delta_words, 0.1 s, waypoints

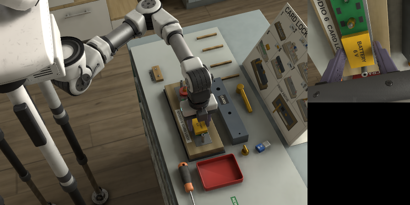R 48 1075 780, 0 100 0, 97 0 24, 49. Base. Camera 2013, -7 77 64, 100 10 0

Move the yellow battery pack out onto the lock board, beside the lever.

R up 1 tipaway 0 close 16 B500500500
